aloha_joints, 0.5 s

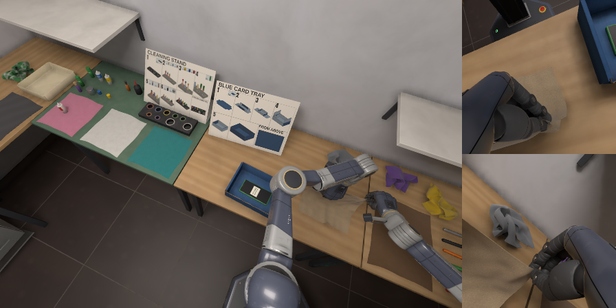R joints 49 77 -96 106 27 -58 67, 573 -150 127, 31 2 -95, 94 11 31, 0, tips 16 48 121, 22 56 125, 5 49 123, -12 49 122, -27 51 109. L joints 2 93 -98 51 99 -99 -118, 556 58 126, 45 26 -86, 87 10 48, 0, tips 11 -44 125, 22 -48 125, 3 -51 128, -13 -47 122, -28 -49 109. Torso joints 500. Base. Camera 61 334 1004, 48 15 -86, 37 -93 5
[0.030, 1.632, -1.713, 0.886, 1.733, -1.720, -2.061, 0.00, 0.011, -0.044, 0.125, 0.022, -0.048, 0.125, 0.003, -0.051, 0.128, -0.013, -0.047, 0.122, -0.028, -0.049, 0.109, 0.857, 1.352, -1.674, 1.851, 0.466, -1.018, 1.164, 0.00, 0.016, 0.048, 0.121, 0.022, 0.056, 0.125, 0.005, 0.049, 0.123, -0.012, 0.049, 0.122, -0.027, 0.051, 0.109, 0.500, 0.000, 0.000, 0.000]

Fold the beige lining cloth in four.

[0.106, 1.621, -1.705, 1.036, 1.723, -1.686, -2.009, 0.00, 0.017, -0.067, 0.116, 0.020, -0.036, 0.119, 0.004, -0.042, 0.122, -0.013, -0.047, 0.122, -0.028, -0.049, 0.109, 0.895, 1.276, -1.746, 1.968, 0.261, -1.096, 1.269, 0.00, 0.017, 0.057, 0.117, 0.020, 0.044, 0.121, 0.005, 0.048, 0.123, -0.012, 0.049, 0.122, -0.027, 0.051, 0.109, 0.499, 0.000, 0.000, 0.000]
